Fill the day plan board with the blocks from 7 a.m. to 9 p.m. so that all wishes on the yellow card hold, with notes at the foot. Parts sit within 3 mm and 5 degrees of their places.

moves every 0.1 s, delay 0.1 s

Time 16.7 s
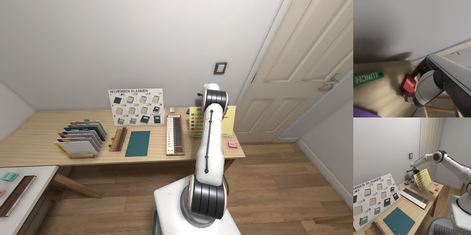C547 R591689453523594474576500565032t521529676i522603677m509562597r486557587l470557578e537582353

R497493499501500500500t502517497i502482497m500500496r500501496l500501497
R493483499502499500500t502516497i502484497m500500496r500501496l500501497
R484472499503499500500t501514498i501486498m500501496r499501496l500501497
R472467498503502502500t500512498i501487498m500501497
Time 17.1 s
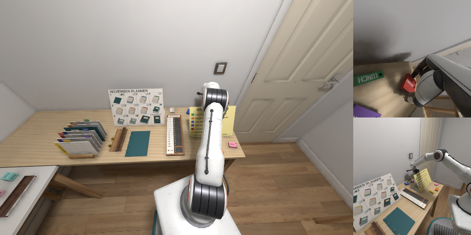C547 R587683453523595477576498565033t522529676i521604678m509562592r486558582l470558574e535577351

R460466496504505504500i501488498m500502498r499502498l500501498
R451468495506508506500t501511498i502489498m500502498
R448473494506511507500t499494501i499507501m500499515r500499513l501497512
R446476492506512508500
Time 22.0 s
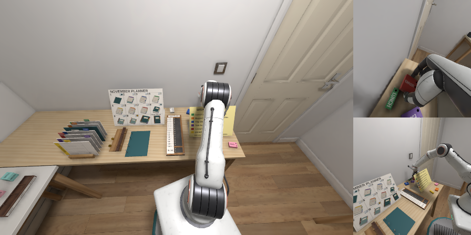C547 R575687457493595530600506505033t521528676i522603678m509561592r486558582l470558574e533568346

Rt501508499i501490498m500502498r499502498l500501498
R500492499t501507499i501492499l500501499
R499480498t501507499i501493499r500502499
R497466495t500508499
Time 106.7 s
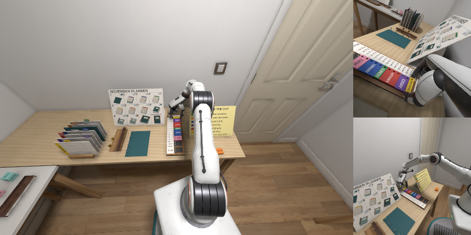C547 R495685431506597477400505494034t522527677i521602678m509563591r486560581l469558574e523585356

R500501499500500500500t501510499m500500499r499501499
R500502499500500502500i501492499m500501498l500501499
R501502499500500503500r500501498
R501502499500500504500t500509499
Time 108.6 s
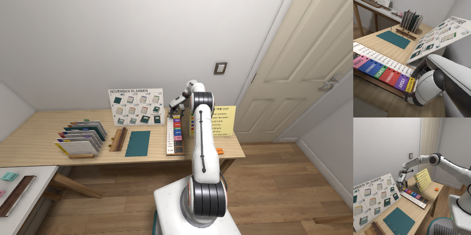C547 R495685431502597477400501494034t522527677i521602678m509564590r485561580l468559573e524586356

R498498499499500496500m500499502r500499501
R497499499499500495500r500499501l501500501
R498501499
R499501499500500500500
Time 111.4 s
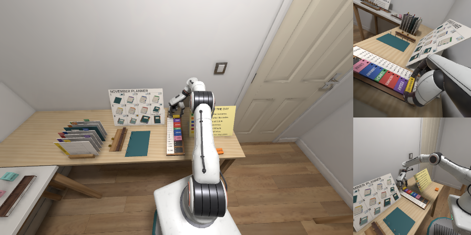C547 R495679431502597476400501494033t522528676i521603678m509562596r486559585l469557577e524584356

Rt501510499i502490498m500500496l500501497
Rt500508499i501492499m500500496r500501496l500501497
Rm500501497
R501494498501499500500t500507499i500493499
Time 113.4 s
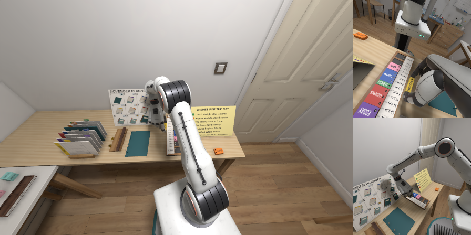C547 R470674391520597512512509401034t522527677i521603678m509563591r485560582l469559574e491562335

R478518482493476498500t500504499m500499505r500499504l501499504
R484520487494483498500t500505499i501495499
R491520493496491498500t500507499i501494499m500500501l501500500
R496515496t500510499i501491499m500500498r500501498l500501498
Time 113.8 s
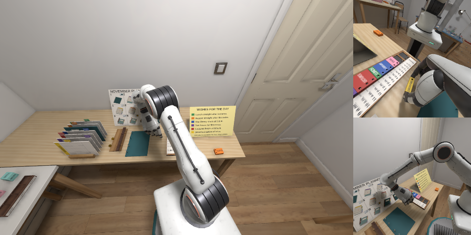C547 R463683385521597509538500407034t521527677i521603678m509562596r486559586l470557578e482569335

R499506499t501513498i502488498m500500496r500501496l500501497
R501500499500500501500t501513498i502487498m500500496l500501497
Rt501511498i501488498m500501496r500501496l500501497
Rt501510498i501490498
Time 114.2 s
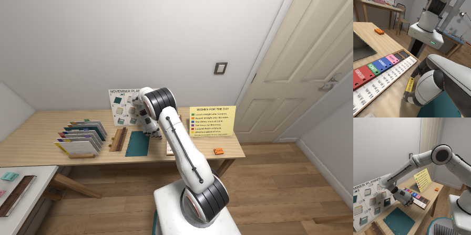C547 R463685385521597508538500408033t521529677i521603678m509563591r486560581l469559574e482570335

Rt501509499m500501498
Rt501508499i501491499
R502499500t501509499
Rt501511498i501490498
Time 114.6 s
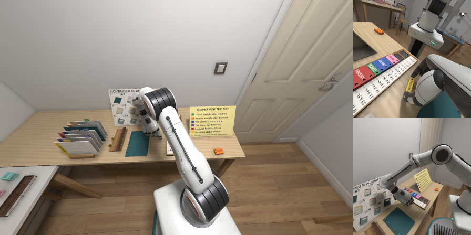C547 R463684385521597508538500408034t522528677i521602678m509564590r486561580l469559573e482569335

Rt501510499r500501499
Rt500508499i501492499m500500499
Rt500509499i501491499
R501500500t501512498i501490498
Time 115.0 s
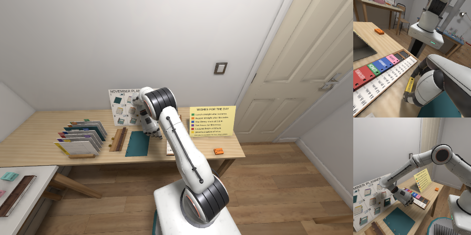C547 R463684385521598508538500408034t522528677i521602678m509564589r486561580l469559573e482569335

R500504500501499499500t501510498i501490498
R500509499t501509499i501491499
R499510498501499499500i501491499
R500508499t500511498i501489498
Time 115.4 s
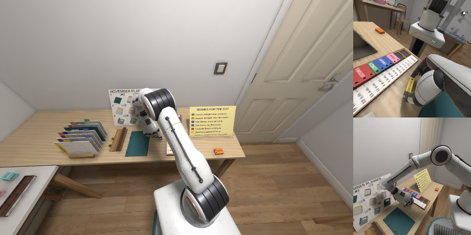C547 R463688385522597510539500408034t522528677i521603678m509564589r486561580l469559573e481571336

R500505499t500510498i501490498
R501503500501500500500t500509499i501491499
Rt501508499i501492499
Rt500510499i501491499
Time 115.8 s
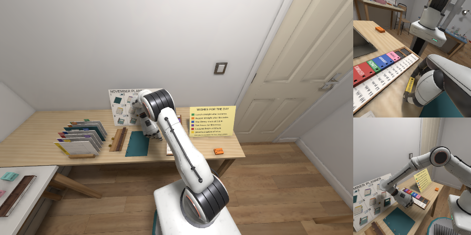C547 R462689385522597511540501408034t522528676i521603678m509564589r486561580l469559573e480572336

R501500499t500509499
Rt500508499i501491498
Rt500506499i500494499
R501500499500500501500t500502500i500498500
R501499500499500502500t500499500i500501500
R501499500499500502500t500499500i500502500
R502497500499500502500t500498500i500502500
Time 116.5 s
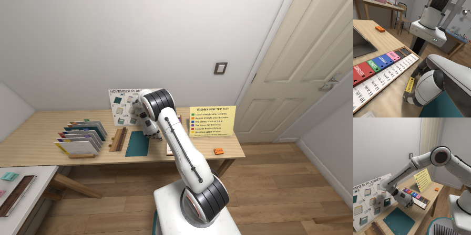C547 R462689385521597510540501408036t522527677i521604678m509564589r486561580l469559573e481571336

R501488499t500498500i500502500
R501480500t500495500i500506500m500499503r500499502l500499502
R501480500500500499500t500490500i501511500m500499508r500500505l500500504
R502486501t500486500i501515500m500497510r500499506l501497507
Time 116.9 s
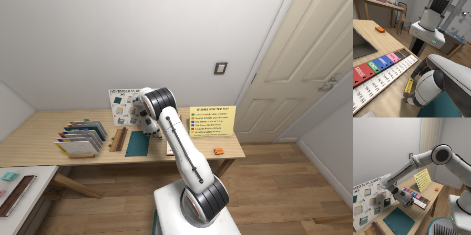C547 R462684385519598510540501408041t522523677i521609678m509563590r486561581l468559574e482568334

R501492501m500499510r500495506l501499504
R501497500500500499500i500506500m500500508r500496506l502497505
Rm500501506r500498506l501499505
Rr500501505l501498504
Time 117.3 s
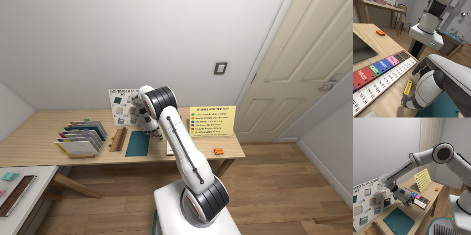C547 R463681385521597509540500408060t521511677i522622678m509562603r486556589l470556580e482568334

R501500499t500505500i500498500r500501504l500500503
R501506499499500500500t500511500i500493500
R500513499t500512500i500489500
R500515499500501501500t500511500i500489500
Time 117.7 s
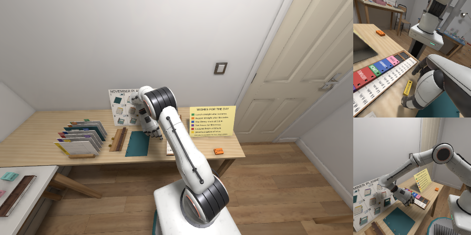C547 R463683385521597508540499408051t522518677i522617678m509562605r486557594l469555584e481570335

R500512499500501501500t500510500i500488500
R501507499t500501500i500496500
R501504500t500514498i501484497m500500497r500500497l501500498
R501502500t500501500i500497500m500500501r499500500l501500500
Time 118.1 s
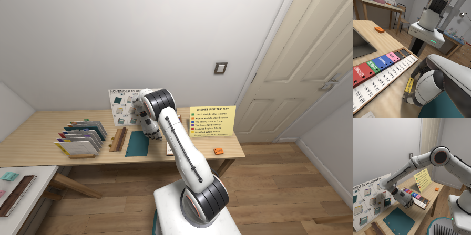C547 R462688385521598508539499408036t522526677i522606678m509562605r486557594l469555584e481572336

Rt500501500i500498500m500500501
Rt501513498i501486498m500500499r500500499l500500499
Rt502526495i503473494m500499495r500500496l501500496
hold
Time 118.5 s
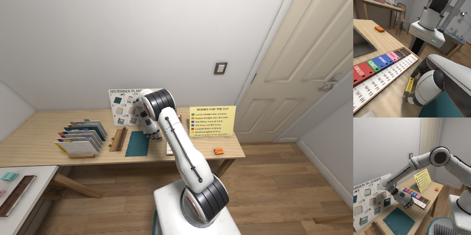C547 R462689385520598508539499408032t522529676i522602678m509562603r486557591l470555582e481572336

R501499499t501523496i502477495m500500495r500500496l501501496
R502497499t501517497i502483497m500500495r500500496l501501496
R503489500501501501500t500513498i501487498r500501496
R506478502503503502500t500510498i501490498m500500496r500501496l500501497
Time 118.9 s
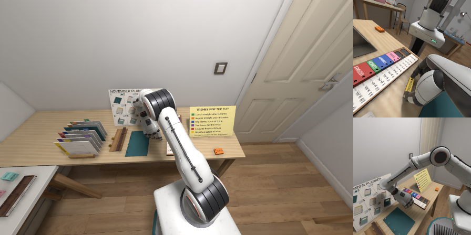C547 R463687385520598509538500408032t521529677i521603678m509561596r486557586l470556577e482571336

R513471508505509502500t501507499i501492499m500500496r500501496l500501497
R521470514506518503500t501505499i501494499m500501496r500501496l500501497
R528474520506526504500i501495499m500502498r499502498l500501499
R530479524506530504500t500505499m500501500
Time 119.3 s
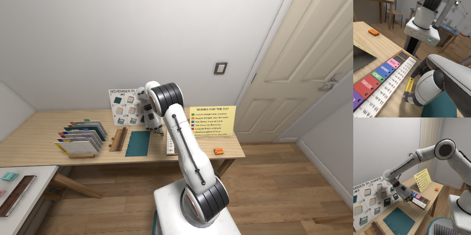C547 R470675391518597513515510402033t522528676i521603678m509562592r486559582l469558574e491562334

R531484528505533503500t500508499i501492499
R530489529504533503500t500511498i501489498
R529494530503533503500t501515498i502485498m500501498r500501499l501500499
R529495531503534503500r500502498l500501498
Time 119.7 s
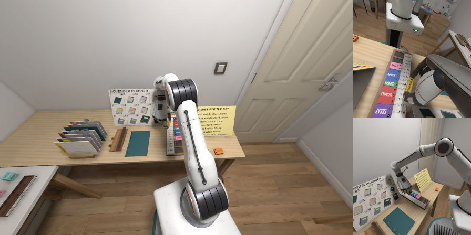C547 R483670404520598509465515408033t521528676i522602678m509563592r485560582l469558574e504563340

R527496531502534503500t501514498i501486498m500501497
R524498531501533503500t501512498i501488497r500501498
R521501532500533503500t501509499i501491498
R519503532499534504500t501507499i501493498
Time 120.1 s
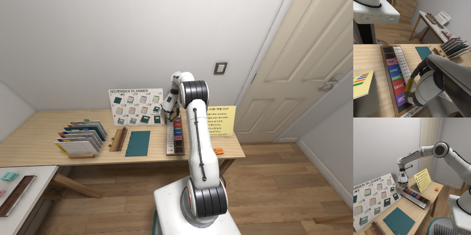C547 R493669417518598499423513437033t521528676i522603678m509564589r486561580l469559573e515568346

R515506530498533505500m500500501
R510509527496531505500t500510499i500490499
R505512523494528505500t501514498i501486498
R500515517494524505500t501516497i502484497m500500499
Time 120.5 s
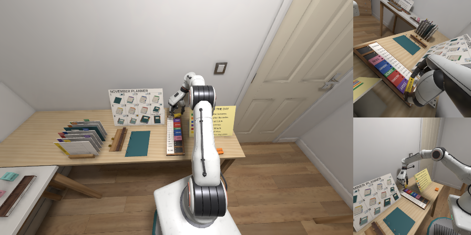C547 R497673428507599485402503479033t521528677i521602678m509564590r486561580l469559572e523577352

R497518510495516504500t501514498i502486498
R497518504497507503500t500511498i501489498
R497512501499503501500t500509499i501491499
Rt500508499i501492499
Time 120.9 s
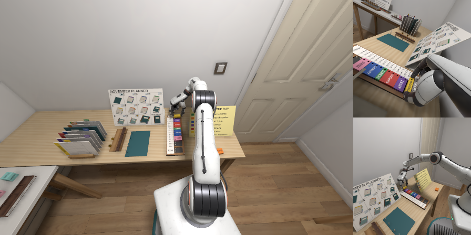C547 R496680431499597477400498495033t521528677i521603678m509564589r486561580l469559572e526584355

Rt500507499i501493499
Rt500506499i500494499m500500502r500500501l501500501
Rt500505499m500499503r500499502l501499502
Ri500495499m500499504r500499503l501499503
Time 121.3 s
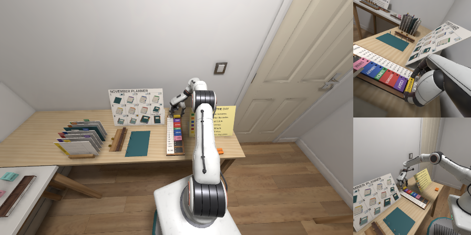C547 R496680431500598478400499495034t521528677i521603678m509563591r486561581l469559573e526583355

R499499499i501495499
Rt500507499i501493499
R499499498t501510499i502491499m500500499r500500499l501500499
Rt501512498i502488498m500501498r500501498
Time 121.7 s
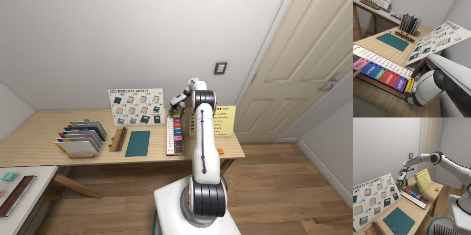C547 R496680431500598478400499495033t521528676i521603678m509563593r486560583l469558575e525583355

Rm500501497r500501497l500501498
Rt501511499i501489498l500501498
R500501500t501510499m500500498r499501498
R499503500i501490498
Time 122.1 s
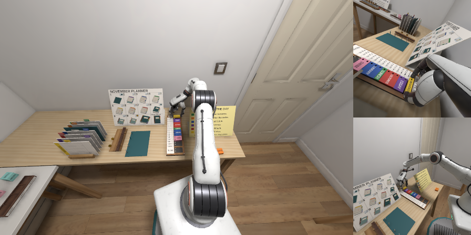C547 R496680431500598478400499495033t521528677i522602678m509564590r486561580l469559573e525583355

R498504499t501509499i501491499
R499504499i500492499
R500503499501500500500t500508499
R500502498501501499500t500507499i500493499
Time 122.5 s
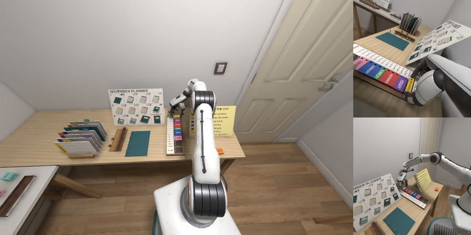C547 R495682431500598478400499495034t521528677i521603678m509564589r485561580l469559572e525584355

R499501498501501498500t501506499i501494499m500500501l501500501
R498503498500500497500t501505499i501495499m500500503r500499502l501499502
R499504498500499497500t500504499m500499504r500498503l501499503
R499504499t500506499i501494499m500499504r500498503l501499503
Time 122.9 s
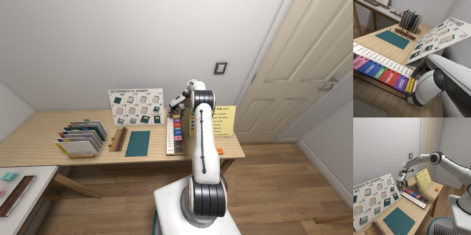C547 R495684431503598479400502495034t522528676i521603678m509563592r485560582l469558574e524583355

R500502499t500510499i501491499m500500501r500500501l501500501
R501502499500500501500t501514498i501487498m500501499r500501499l500500499
R501501499500500503500t501515498m500501497r500501497l500501498
R501501499500501504500t501513498i501488498m500501497r500501497l500501498
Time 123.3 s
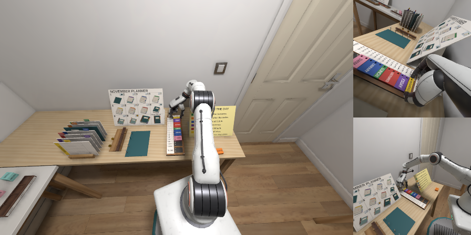C547 R495685431502598479400501495033t521528676i521602678m509564592r486560582l469558574e525584356

R501500499t500511498i501490498m500500497l500501498
R501500499500500501500t500509499i501491499r500501498
Rt500508499i501492499m500500499
Rt500507499i501493499
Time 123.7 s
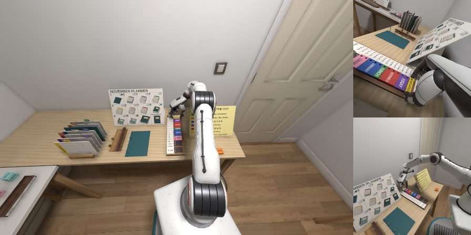C547 R495686431499598479400498495034t521528677i521603678m509564589r486561580l468559572e525585356

Rt500506499m500500501r500500501
Rt500503500i500496500r500500501
R500499499501500500500t500501500i499500500m500499500r500500499
R500499498502500500500t500499500i500501500m500500499r500500499
R500499498502500500500t500498500i500501500
